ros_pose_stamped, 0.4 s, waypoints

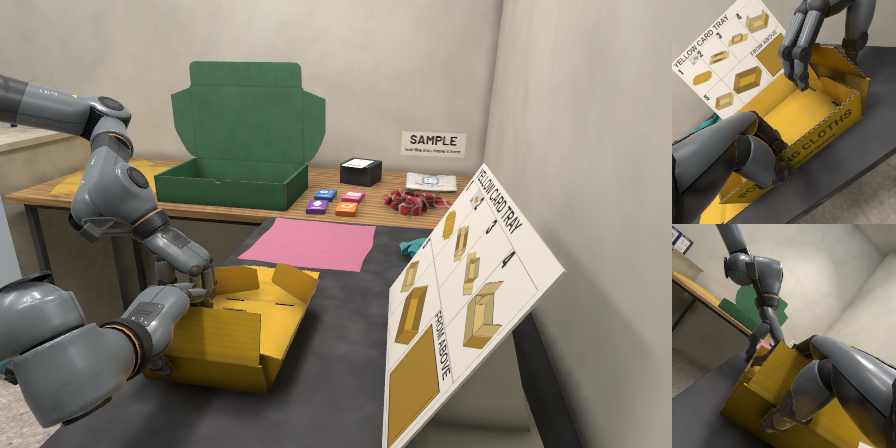R 538 -79 74, 14 59 -80, 21 77 60, 64, tips 17 1 125, 27 82 125, 6 81 124, -15 78 121. L 518 55 38, 0 -1 -100, -96 29 0, 0, tips 17 -38 123, 24 -52 124, 6 -52 123, -13 -51 120. Base. Camera 721 -630 444, 7 93 -35, 100 -7 1
right_pose: {position: {x: 0.5379, y: -0.0785, z: 0.0744}, orientation: {x: 0.122, y: 0.940, z: 0.317, w: 0.035}}
right_gripper: {position: 0.0643}
right_thumb: {thumb_x: 0.0167, thumb_y: 0.0007, thumb_z: 0.1248}
right_index: {index_x: 0.0267, index_y: 0.0816, index_z: 0.1246}
right_middle: {middle_x: 0.0056, middle_y: 0.0813, middle_z: 0.1243}
right_ring: {ring_x: -0.0154, ring_y: 0.0785, ring_z: 0.1209}
left_pose: {position: {x: 0.5180, y: 0.0546, z: 0.0376}, orientation: {x: 0.594, y: -0.805, z: 0.004, w: 0.003}}
left_gripper: {position: 0.0000}
left_thumb: {thumb_x: 0.0168, thumb_y: -0.0381, thumb_z: 0.1232}
left_index: {index_x: 0.0240, index_y: -0.0520, index_z: 0.1235}
left_middle: {middle_x: 0.0056, middle_y: -0.0522, middle_z: 0.1232}
left_ring: {ring_x: -0.0129, ring_y: -0.0506, ring_z: 0.1205}
base: {forward: 0.0000, left: 0.0000, turn_left: 0.000}

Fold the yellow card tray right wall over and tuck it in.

right_pose: {position: {x: 0.5403, y: -0.0735, z: 0.0661}, orientation: {x: 0.127, y: 0.966, z: 0.225, w: 0.022}}
right_gripper: {position: 0.0435}
right_thumb: {thumb_x: 0.0167, thumb_y: 0.0078, thumb_z: 0.1248}
right_index: {index_x: 0.0267, index_y: 0.0784, index_z: 0.1246}
right_middle: {middle_x: 0.0056, middle_y: 0.0777, middle_z: 0.1243}
right_ring: {ring_x: -0.0154, ring_y: 0.0761, ring_z: 0.1210}
left_pose: {position: {x: 0.5187, y: 0.0550, z: 0.0334}, orientation: {x: 0.594, y: -0.805, z: 0.004, w: 0.005}}
left_thumb: {thumb_x: 0.0206, thumb_y: -0.0620, thumb_z: 0.1132}
left_index: {index_x: 0.0229, index_y: -0.0369, index_z: 0.1164}
left_middle: {middle_x: 0.0056, middle_y: -0.0490, middle_z: 0.1219}
left_ring: {ring_x: -0.0128, ring_y: -0.0488, ring_z: 0.1200}
